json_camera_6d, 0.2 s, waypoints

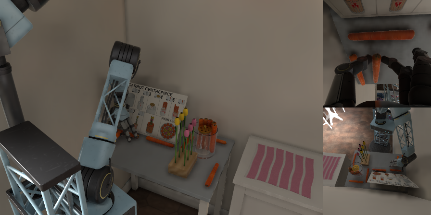R -259 150 1719, -7 89 44, 86 28 -44, 22, tips 0 -25 175, 30 103 173, 0 20 176, -30 99 174. Base. Camera 1806, 2 -86 -51
{"arm": {"position": [-0.259, 0.150, 1.719], "rotation": [0.513, -0.350, 0.784, 0.856, 0.279, -0.436], "gripper": 0.022, "thumb": [0.000, -0.025, 0.175], "index": [0.030, 0.103, 0.173], "middle": [0.000, 0.020, 0.176], "ring": [-0.030, 0.099, 0.174]}, "base": [0.000, 0.000, 0.000]}

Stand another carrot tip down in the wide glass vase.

{"arm": {"position": [-0.260, 0.132, 1.706], "rotation": [0.505, -0.272, 0.819, 0.856, 0.282, -0.434], "gripper": 0.007, "thumb": [0.000, -0.020, 0.173], "index": [0.030, 0.101, 0.174], "middle": [0.000, 0.013, 0.174], "ring": [-0.030, 0.096, 0.176]}, "base": [0.000, 0.000, 0.000]}
